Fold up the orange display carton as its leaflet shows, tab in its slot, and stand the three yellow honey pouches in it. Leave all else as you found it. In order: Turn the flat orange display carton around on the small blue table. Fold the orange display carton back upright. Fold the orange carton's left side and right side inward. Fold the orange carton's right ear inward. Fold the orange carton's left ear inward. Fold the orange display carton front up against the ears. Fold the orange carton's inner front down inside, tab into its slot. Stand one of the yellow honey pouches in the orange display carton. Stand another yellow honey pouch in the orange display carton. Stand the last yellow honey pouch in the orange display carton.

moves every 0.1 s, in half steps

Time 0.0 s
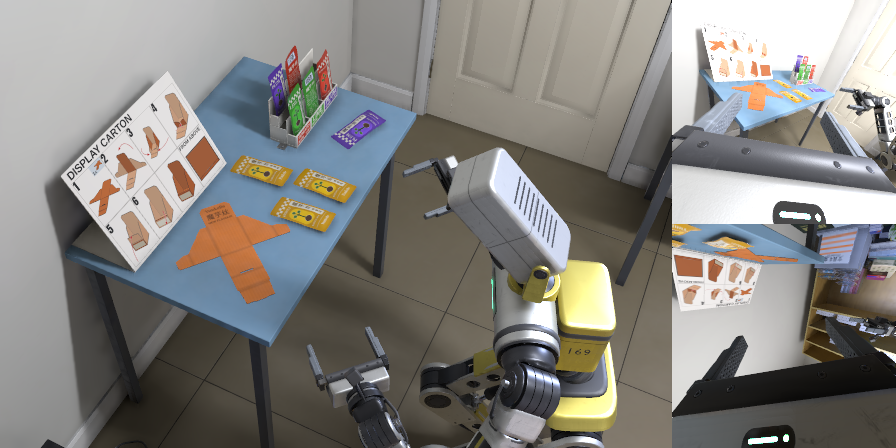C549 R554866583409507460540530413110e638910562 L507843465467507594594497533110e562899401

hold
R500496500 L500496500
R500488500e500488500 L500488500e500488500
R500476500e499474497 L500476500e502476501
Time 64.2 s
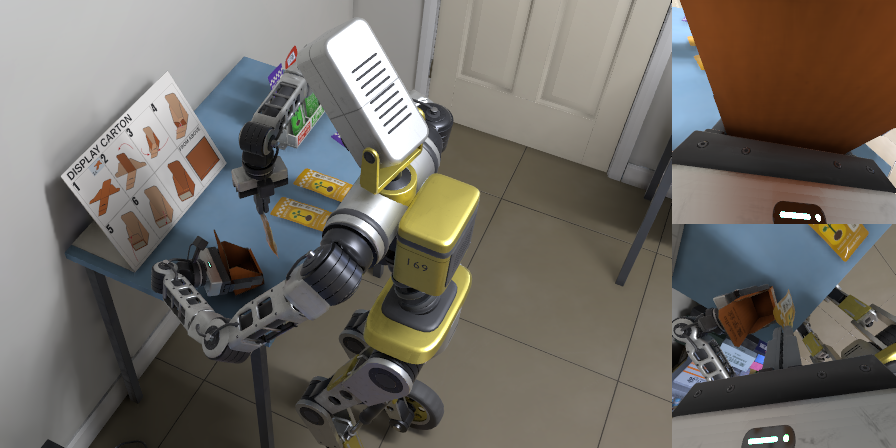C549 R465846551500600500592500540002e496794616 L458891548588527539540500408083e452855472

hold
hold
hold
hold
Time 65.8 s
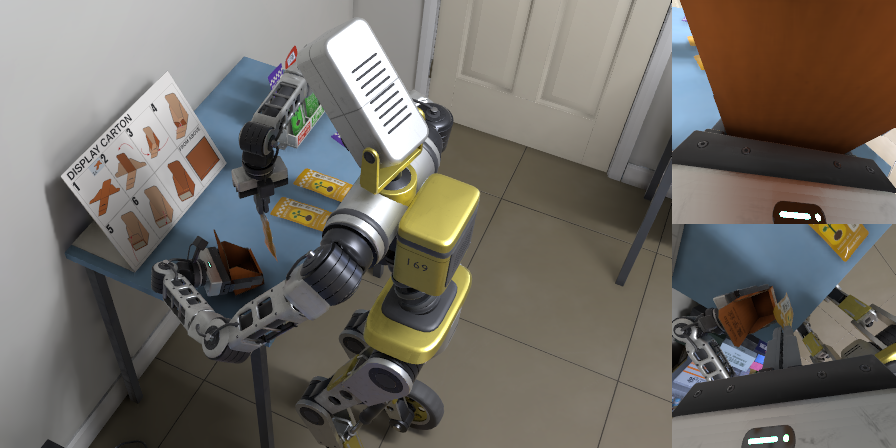C549 R465846551500600500592500540002e496794616 L458891548588527539540500408083e452855472

hold
R487502494 L501500498
R473504489 L502500497
R469504486 L501500496
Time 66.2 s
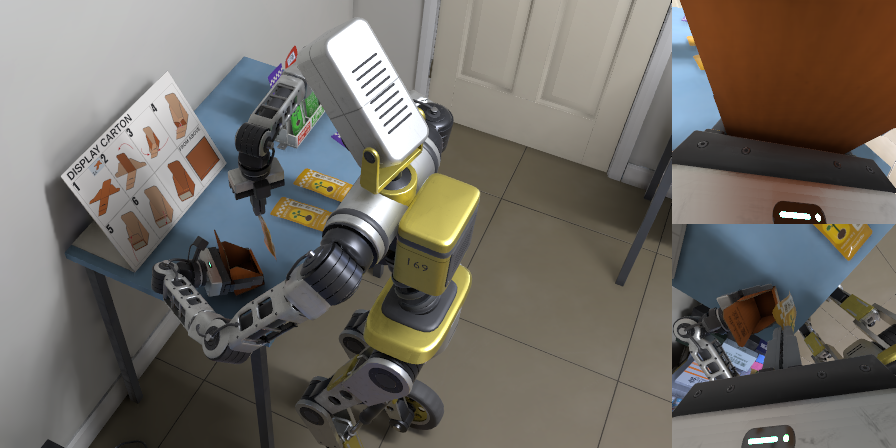C549 R463846550500600500592500540002e495795614 L459891548588527538540500408083e452855471

R471502485 L501500496
R476502489 L502500497
R478502490 L502500497
R480502491
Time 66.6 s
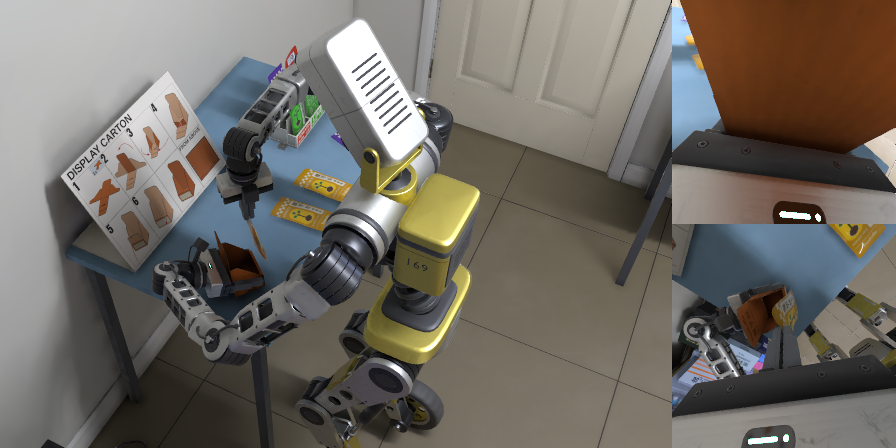C549 R457846547500600500592500540002e492795610 L459891547588527539540500408083e452855470

R480502491
R481504492
R485508494
R487514494
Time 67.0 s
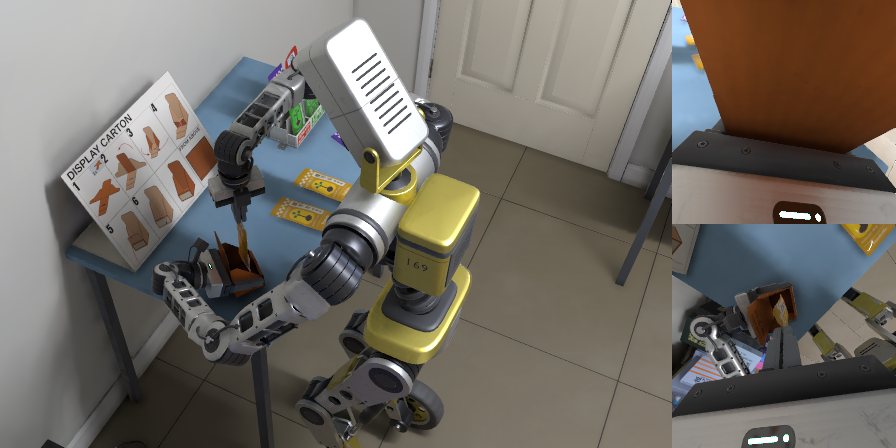C549 R453847546500600500592500540002e490796607 L459891547588527539540500408083e452855470

R487522494
R486532495
R487538494
R493540496 L499500502
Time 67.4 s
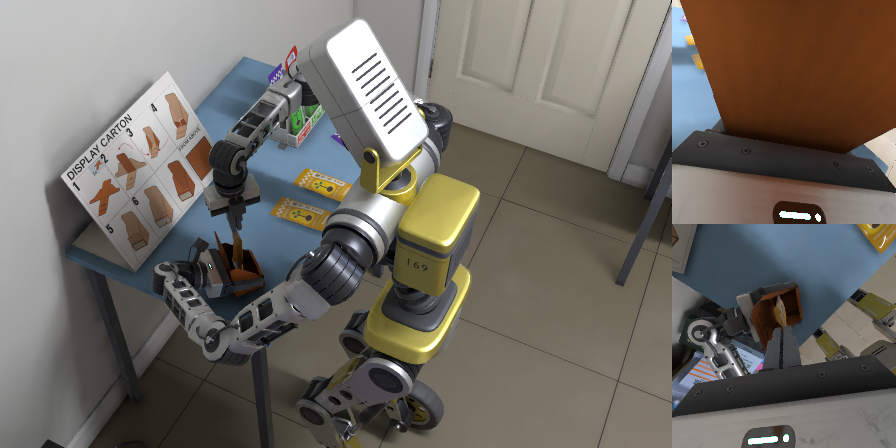C549 R450854544500600500592500540002e489799605 L459891547588527539540500408083e452855470

R500540500 L498500503
R503536502 L498500506
R503530502
R503522502 L499500502
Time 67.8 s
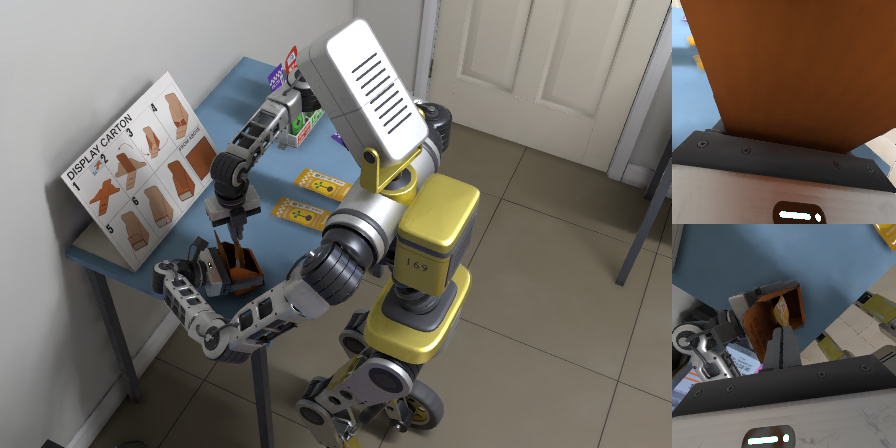C549 R450862544500600500592500540002e489803605 L459891548588527538540500408083e452855471

R503514499 L499500502
hold
R500502500
hold
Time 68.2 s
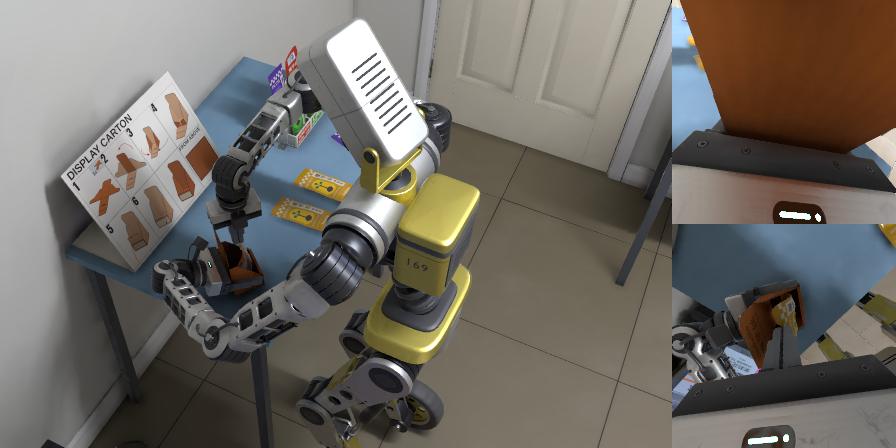C549 R450864544500600500592500540002e489804605 L459891548588527538540500408083e452855471

hold
hold
hold
hold
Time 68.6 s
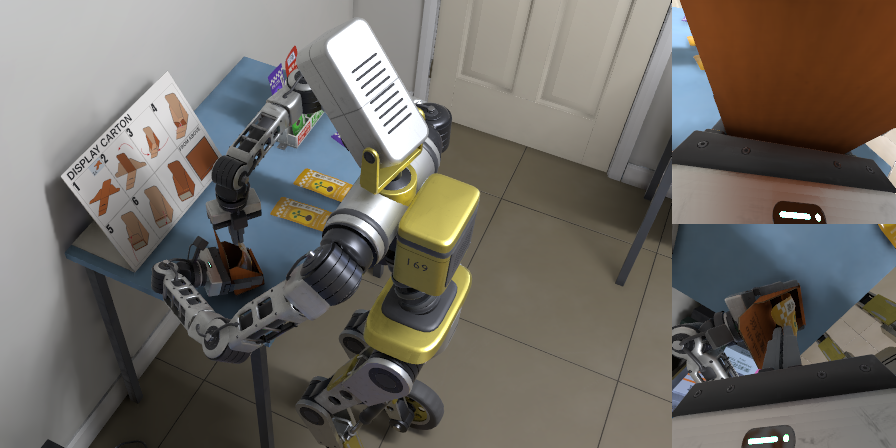C549 R450864544500600500592500540002e489804605 L459891548588527539540500408083e452855471

hold
R500496500
R500492500
R500492500
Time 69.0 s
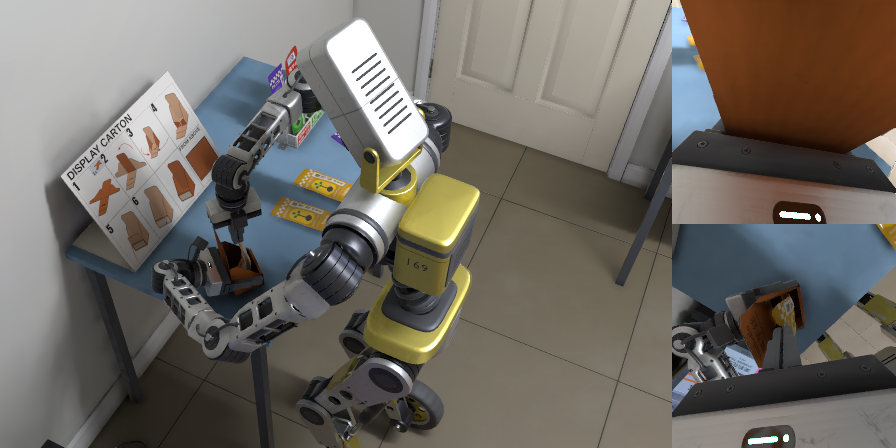C549 R450863544500600500592500540002e489804605 L459891548588527539540500408083e452855471

R500494500
R500494500
R500494500
hold
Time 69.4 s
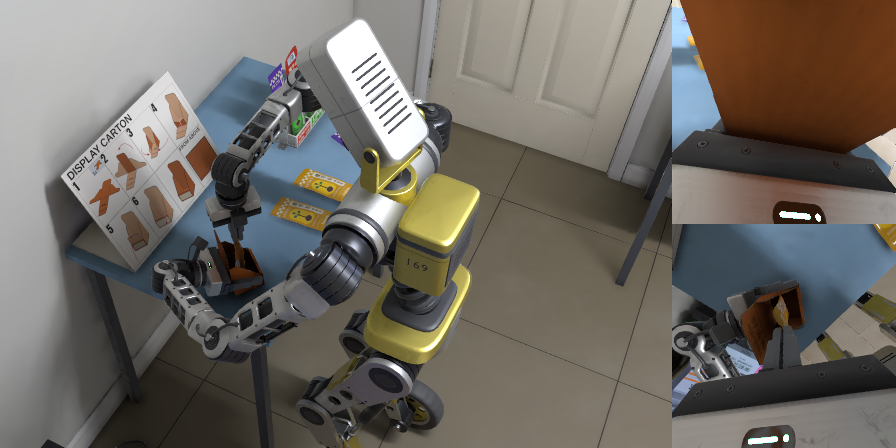C549 R450862544500600500592500540002e489803605 L459891548588527539540500408083e452855471

hold
hold
hold
hold
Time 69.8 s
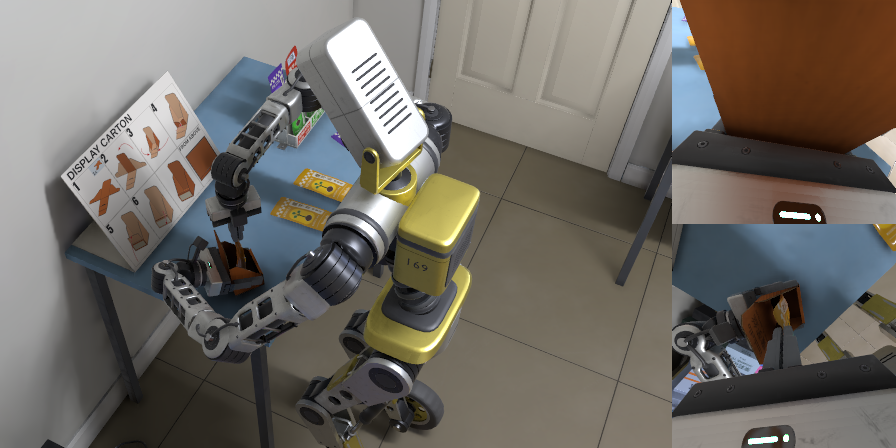C549 R450862544500600500592500540002e489803605 L459891548588527539540500408083e452855471

hold
hold
R503500499
R506498502
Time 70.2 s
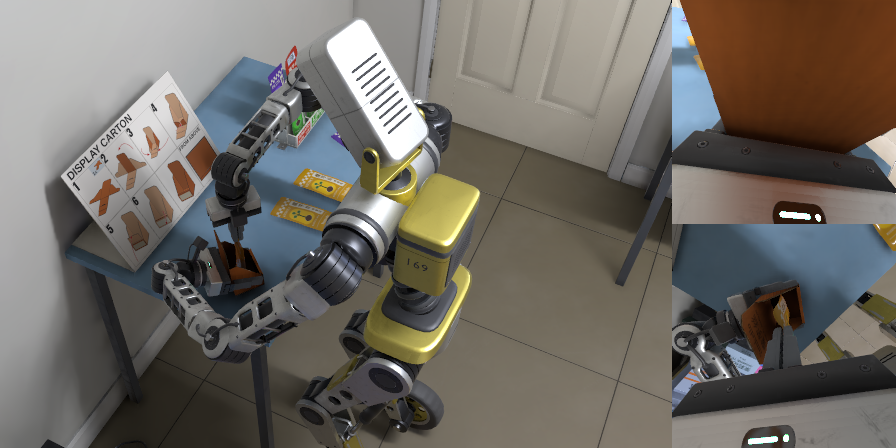C549 R450862544500600500592500540002e489803605 L459891548588527539540500408083e452855471

R507498504
R508498506
R508500503
R506502502
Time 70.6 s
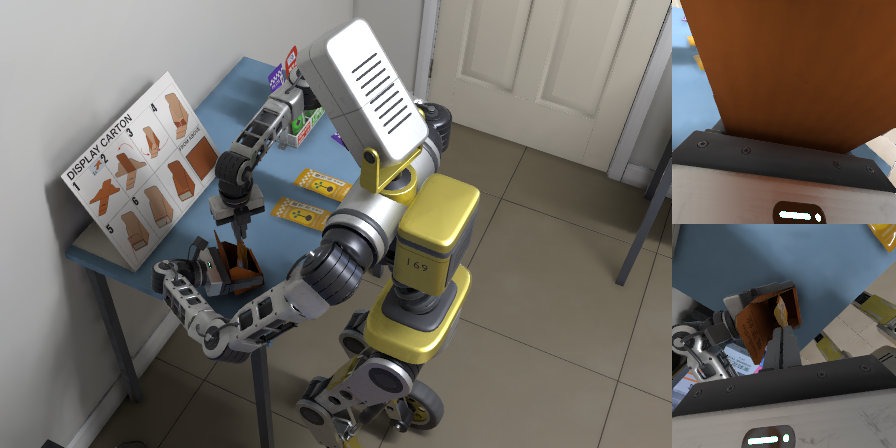C549 R452861545500600500592500540002e490803606 L459891548588527539540500408083e452855471

R506504502
R503504502
R500504500
hold
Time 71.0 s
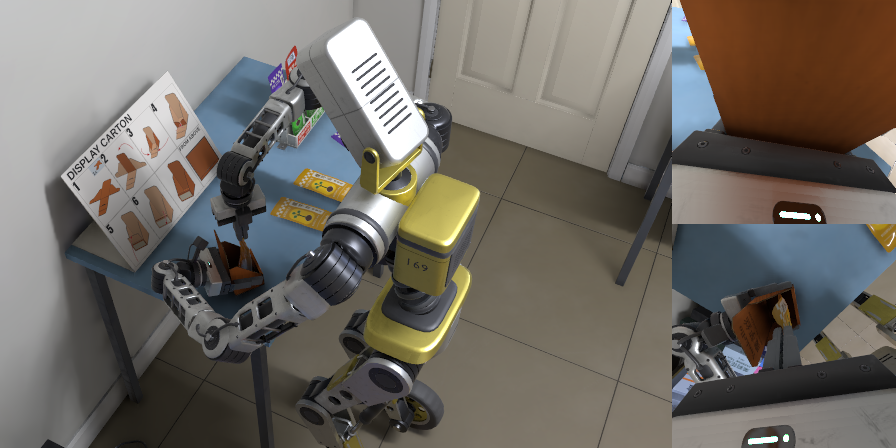C549 R453862546500600500592500540002e490803607 L459891548588527539540500408083e452855471

hold
hold
hold
R500500500500500500513
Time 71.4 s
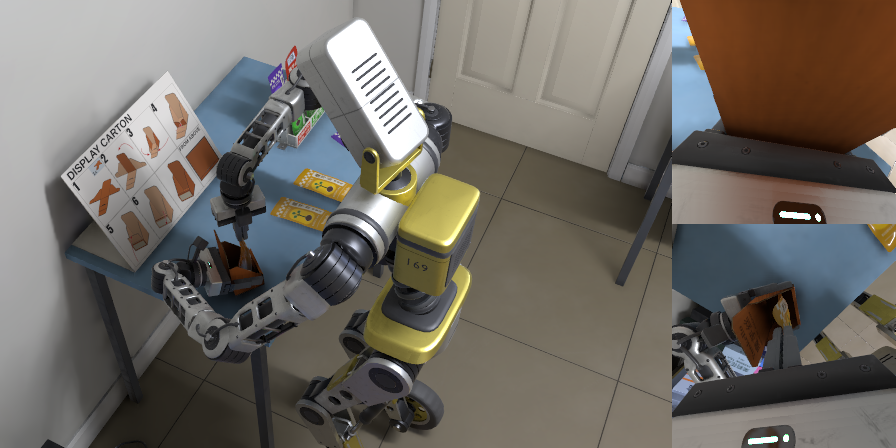C549 R453862545500600500592500540002e490803607 L459891548588527539540500408083e452855471

hold
hold
hold
R498502499
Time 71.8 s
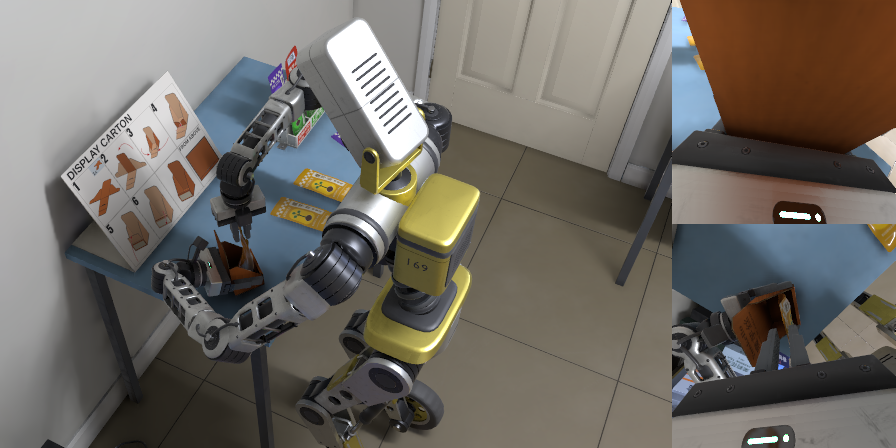C549 R453862545500600500592500540015e490803607 L459891548588527539540500408083e452855471

R494506498
R483508493
R470508487
R467504485
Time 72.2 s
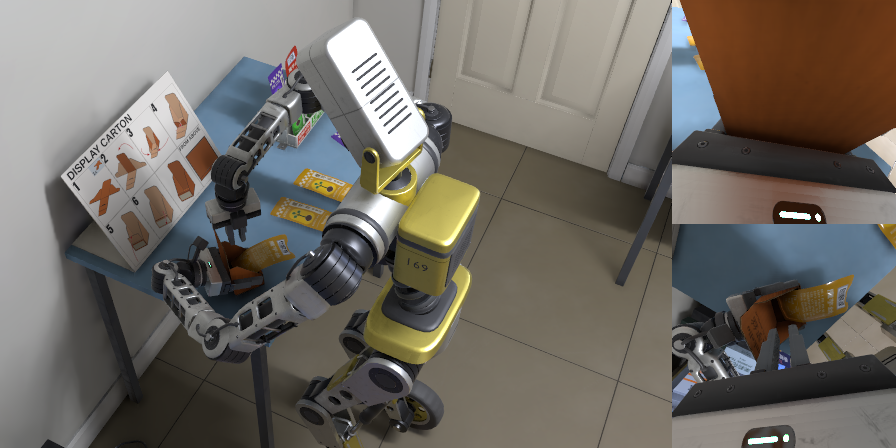C549 R450864544500600500592500540015e489804604 L459891548588527539540500408083e452855471

R475496488
R486482493
R494468498
R498456499
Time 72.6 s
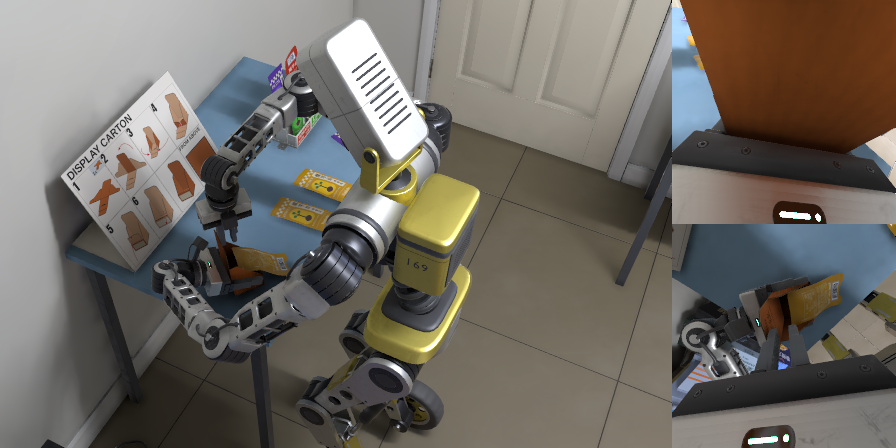C549 R445860542500600500592500540015e487802601 L459891548588527539540500408083e452855471

R500448500
R511454527500510500500
R531472572501528498500
R545498608499542497500
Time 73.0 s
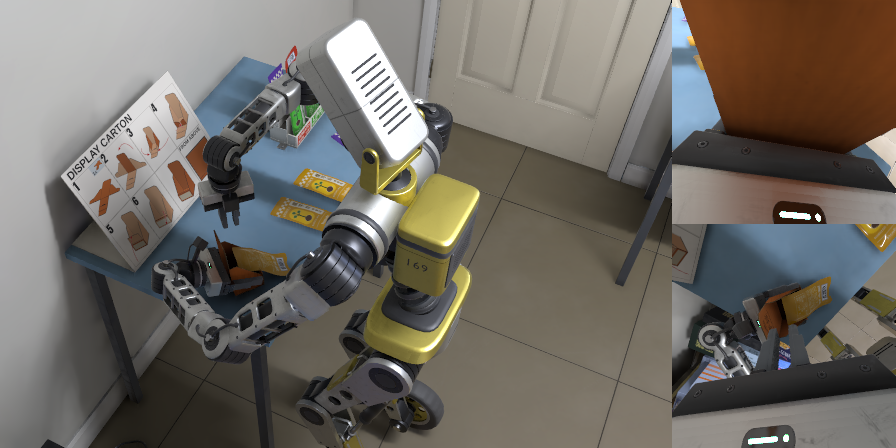C549 R448851549500600500595500531015e491798607 L459891548588527539540500408083e452855471

R551524621499548497500
R554548624501548496500
R553564621501546496500
R551574614501546496500
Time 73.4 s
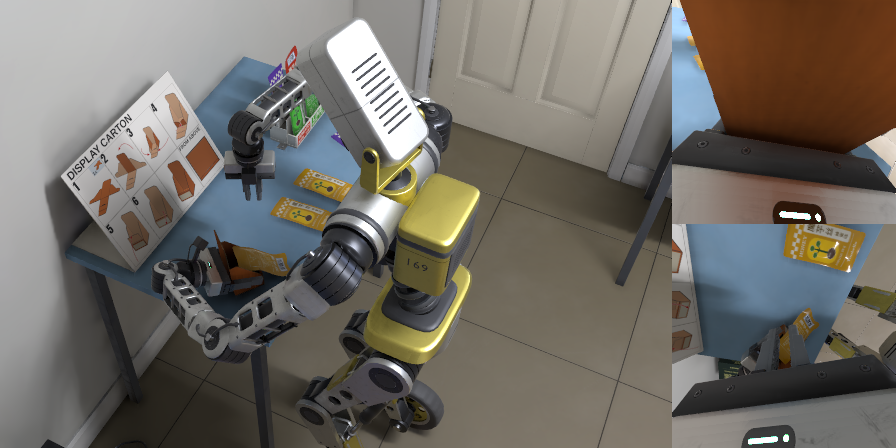C549 R459860576502600499600498496015e508802628 L459891548588527539540500408083e452855471

R548582607501544496500
R543584597499538497500
R536580582499532497500
R528568565501526498500
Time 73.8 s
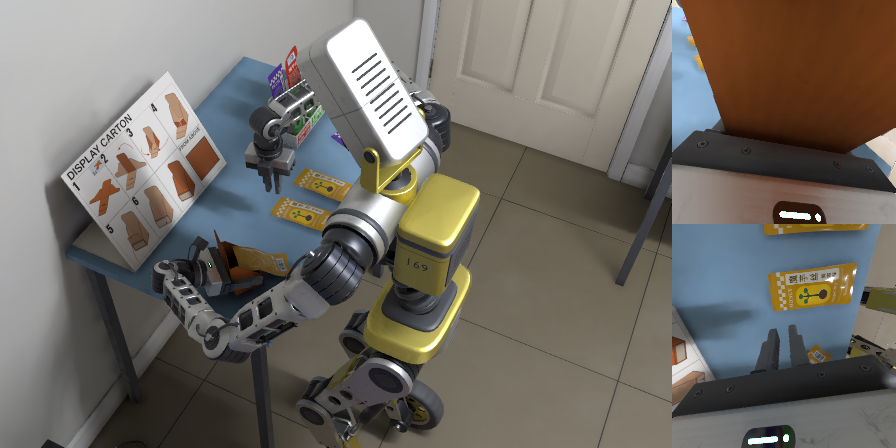C549 R469878597504600498594495467015e525810638 L459891548588527539540500408083e452855471

R519550547501518498500
R511530529501510498500
R505512511500504500500
R502502501
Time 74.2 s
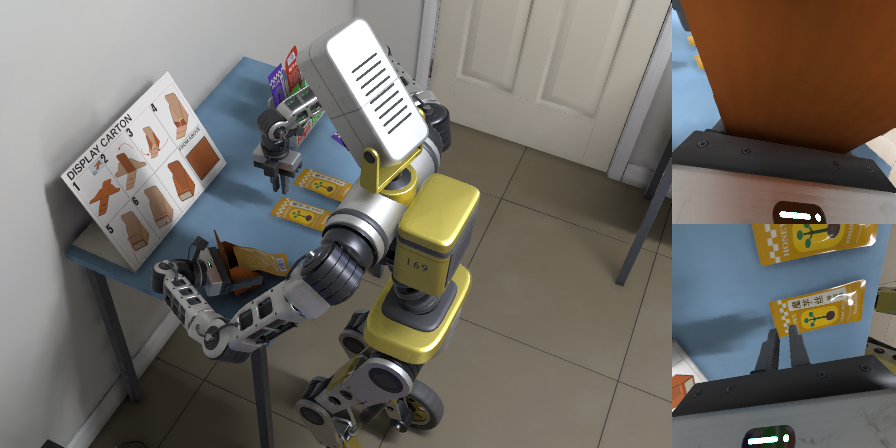C549 R472886604505600497591494458015e530813640 L459891548588527539540500408083e452855471

hold
hold
R503490463501482503517e488492497 L494494498
R508478428501464506500e474488492 L485490494
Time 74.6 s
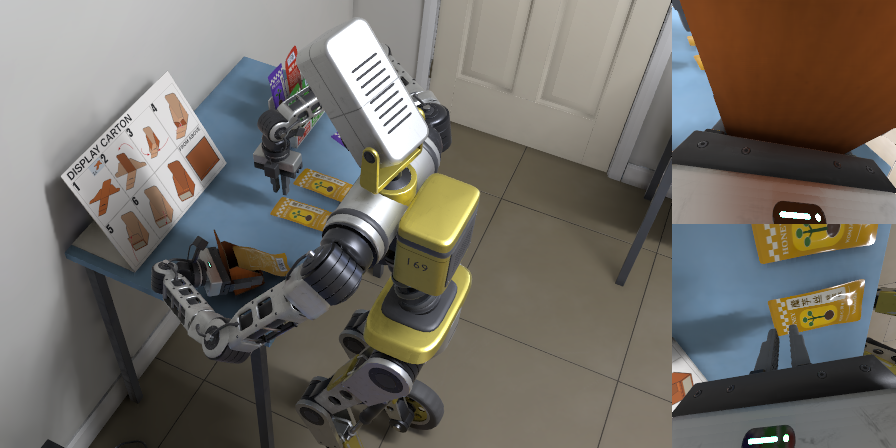C549 R472885603505600498591495459016e529812639 L459891548588527538540500408083e452855471

R510476415501458506500 L473486486
R514484415499456504500 L464486482
R512488414499456504500 L456488482
R512494414499456504500 L453494480
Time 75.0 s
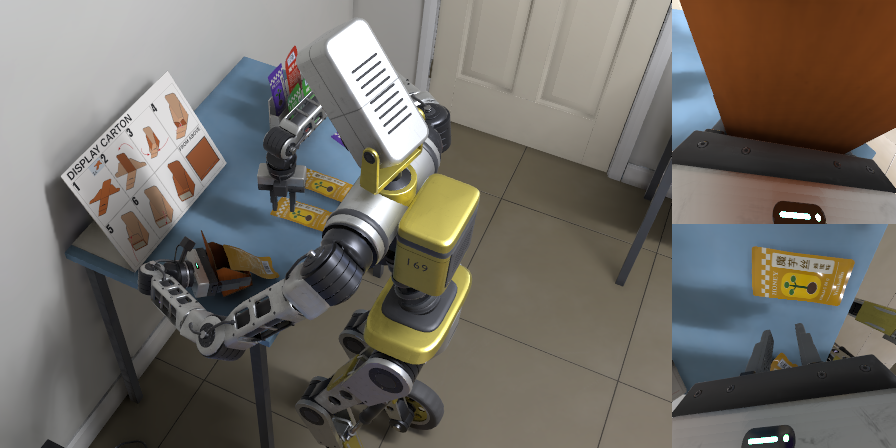C549 R475881582500600499600500495032e521812636 L451888544588527539540500408083e449852472

R511500413499456504500 L451502479
R512504414498458506500 L453510480
R511508423498462506500 L461512483
R509510434499466504500 L469512486
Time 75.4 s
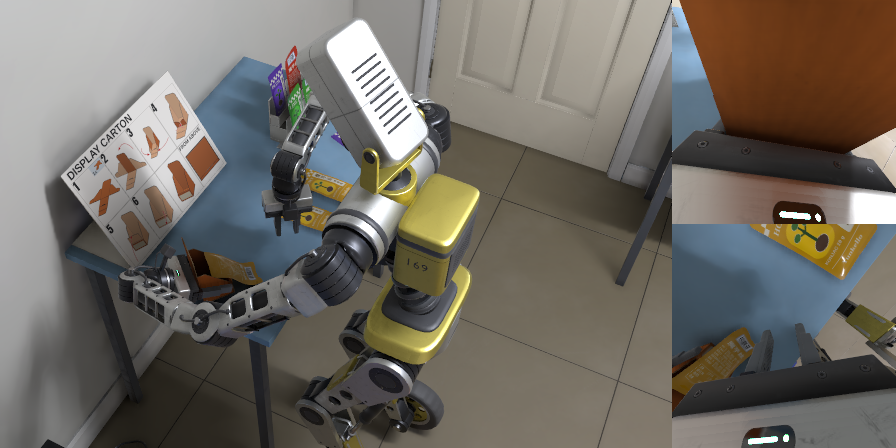C549 R477881566497600498597503523032e511814629 L441889540588527539540500408083e445848478

R508510450501474503500 L478512490
R504506466501484503500 L487508494
R502504482499492502500
hold
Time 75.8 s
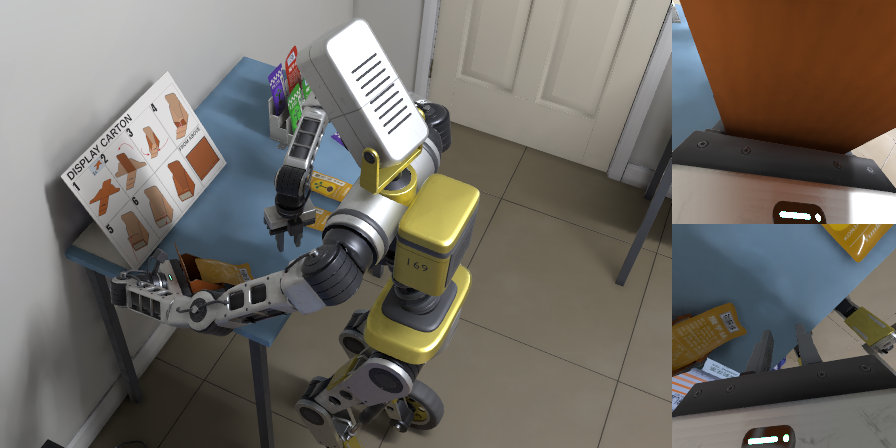C549 R478883556495600498592505540032e505816624 L437891538588527539540500408083e444846482

hold
hold
hold
hold
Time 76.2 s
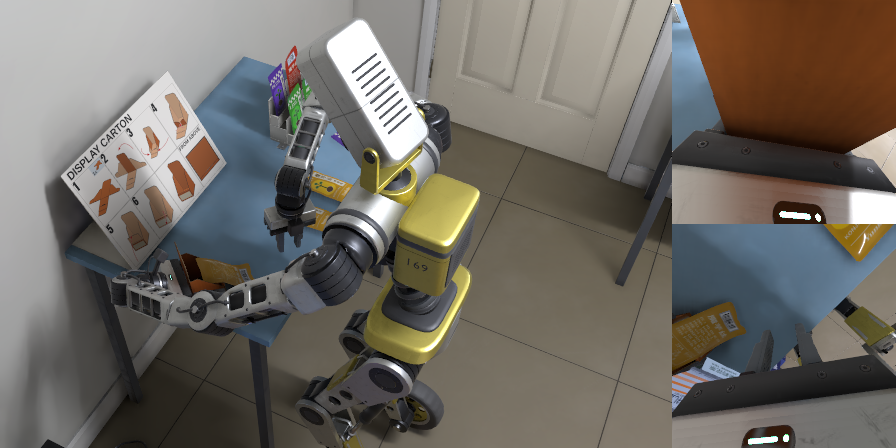C549 R478883556495600498591506540032e505816624 L437891538588527538540500408083e444846482

R462512496506500487500
R426528488511500476500
R421540478507500483500
R436548473502500494500
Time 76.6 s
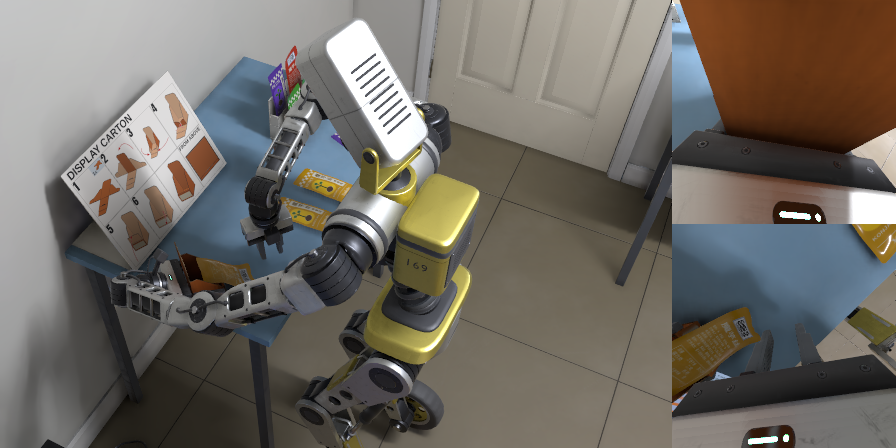C549 R466888553506600503591493540032e497818614 L437891538588527539540500408083e444846482

R454552479
R469552486
R483542493
R496528499 L500500500
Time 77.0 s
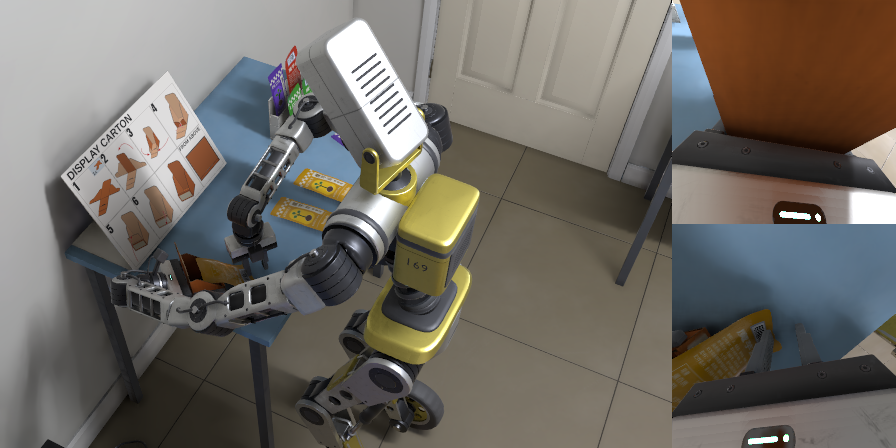C549 R459899550507600503591492540032e494824606 L437891538588527539540500408083e444846482

R508512503
R517504507
R531504514
R544504520
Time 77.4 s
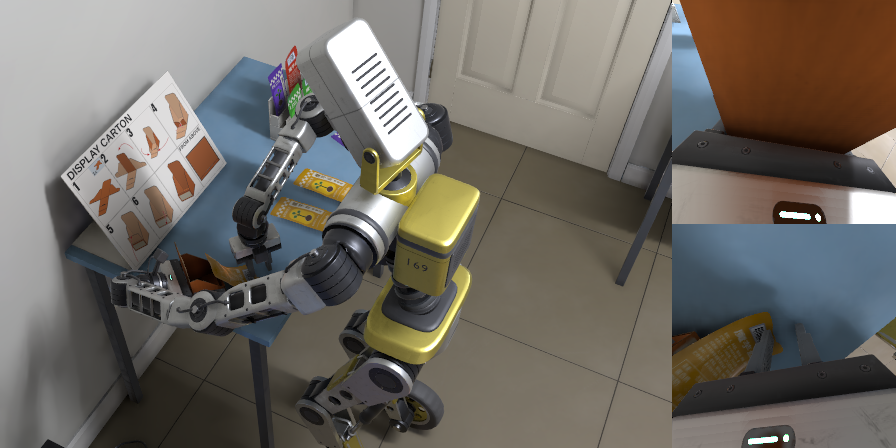C549 R462900551506600503591493540032e495824608 L437891538588527539540500408083e444846482

R555502525
R559502528
R554502524
R547502520
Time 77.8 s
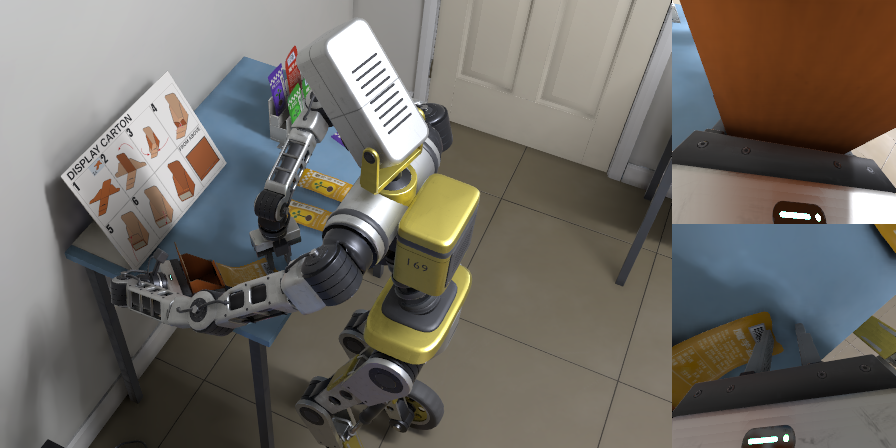C549 R474900557506600503591494540032e501824617 L437891538588527539540500408083e444846482

R536502515
R522500510
R511492505
R500478500499500502500
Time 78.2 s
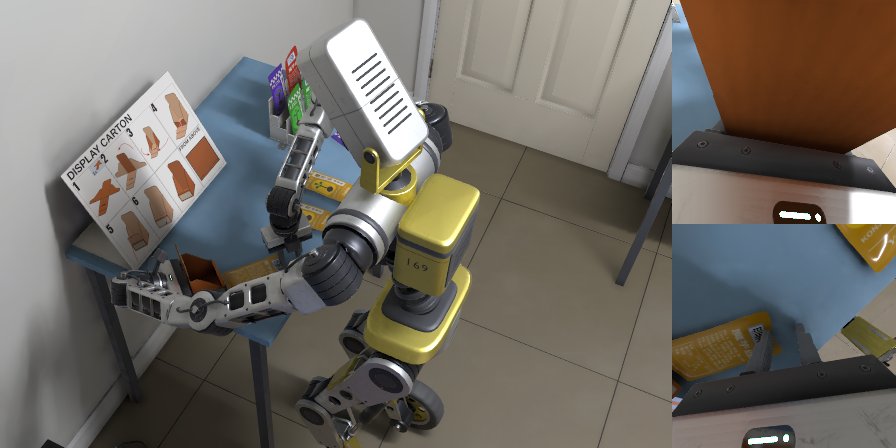C549 R479900559506600503591493540032e504823620 L437891538588527539540500408083e444846482

R480458491495500511500
R464446485491500520500
R473444489493500517500
R491452496
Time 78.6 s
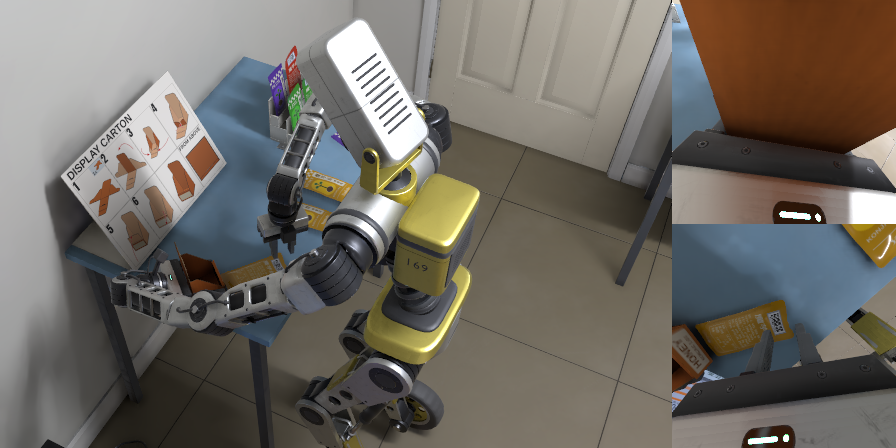C549 R474891557496600498592504540032e505819622 L437891538588527539540500408083e444846482

R498472499
R501490498
hold
R500500500
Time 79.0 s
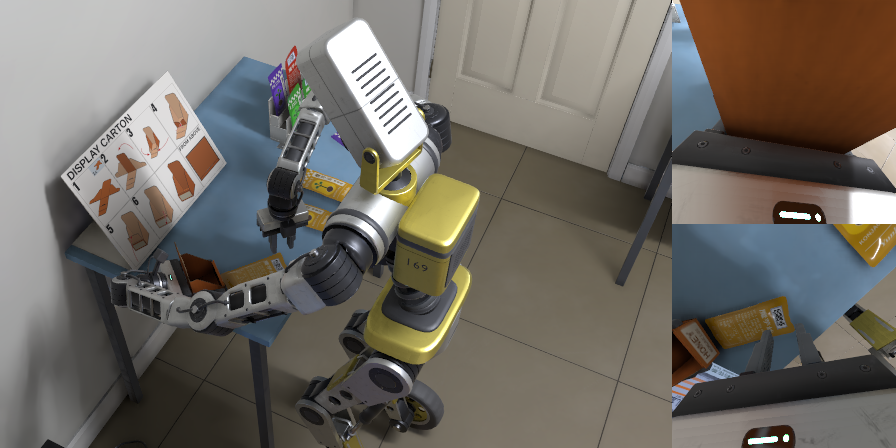C549 R474885557495600498592505540032e504817623 L437891538588527539540500408083e444846482

R498506499e497496498
R496530495500494500500
R494554491500490500500
R496560495
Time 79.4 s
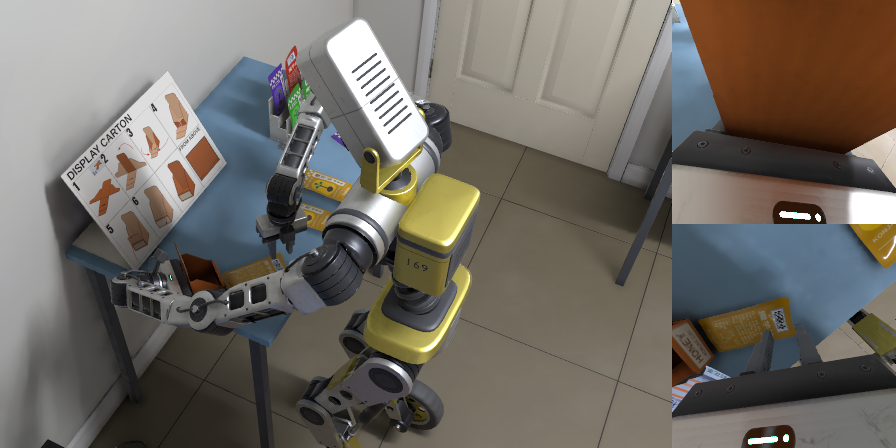C549 R473892556495600498590505543032e503819621 L437891538588527539540500408083e444846482

R498550499500498500500
R500536500
R500524500
R500512500
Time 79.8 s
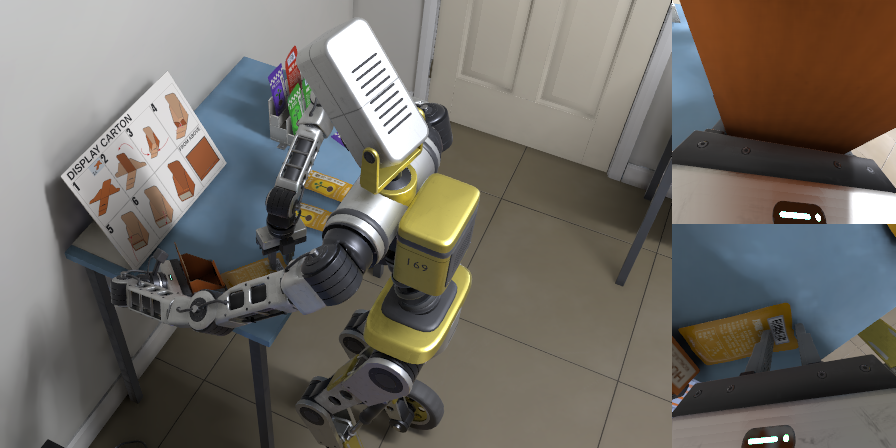C549 R473900555496600498590505544032e504824619 L437891538588527539540500408083e444846482

hold
hold
R500500500500500500468
hold
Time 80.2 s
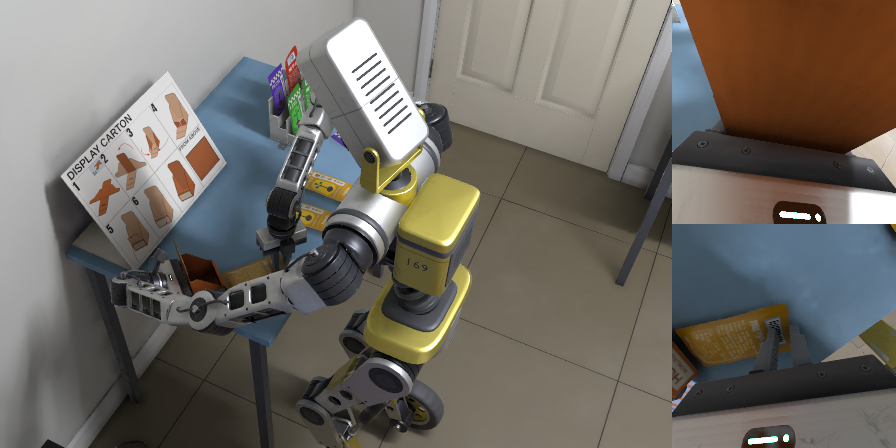C549 R473900555495600498590505544017e504824619 L437891538588527539540500408083e444846482

hold
hold
hold
hold
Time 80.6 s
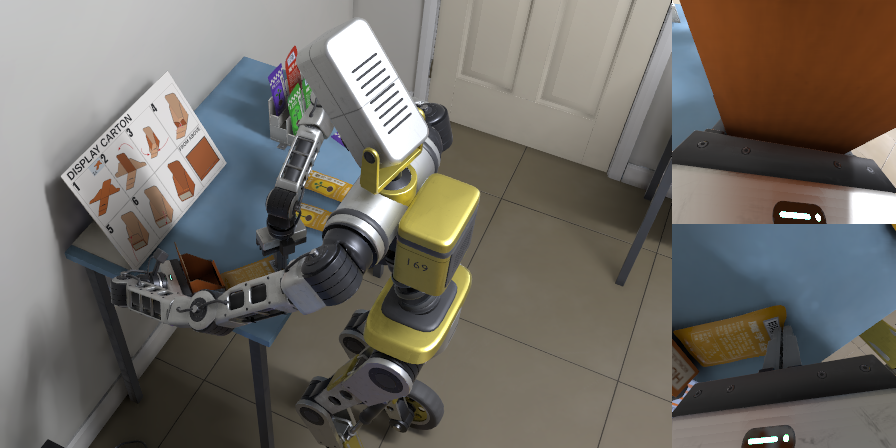C549 R473900555495600498590505544001e504824619 L437891538588527539540500408083e444846482

hold
hold
R498486499
R495468497
